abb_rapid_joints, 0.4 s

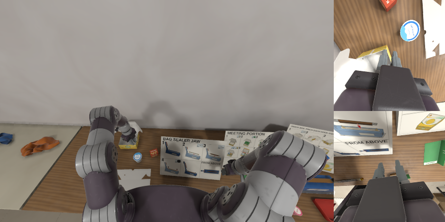R joints 46 -10 72 102 34 13 -83, 258 -351 941, 15 3 -99, 7 -100 -2, 34. L joints 15 44 29 76 12 37 -141, 472 271 901, -7 -14 -99, -89 45 -1, 16. Torso joints 789. Base. Camera 25 2 1669, 72 2 -69, 2 -100 0
T_ROB_R: MoveAbsJ [46.2,-10.3,72.1,102.3,34.5,13.5,-83.4], vmax, fine, tool0;
T_ROB_R: g_MoveTo 33.6;
T_ROB_L: MoveAbsJ [14.9,44.1,29.1,76.3,11.6,36.6,-141.4], vmax, fine, tool0;
T_ROB_L: g_MoveTo 15.7;
Set_torso [789.1];
Set_base [0.0,0.0,0.0];

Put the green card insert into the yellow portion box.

T_ROB_R: MoveAbsJ [64.9,-0.5,74.1,86.2,39.3,20.0,-105.9], vmax, fine, tool0;
T_ROB_L: MoveAbsJ [4.3,41.8,29.0,80.1,9.6,35.4,-146.8], vmax, fine, tool0;
Set_torso [790.0];
Set_base [0.1,-0.1,0.0];
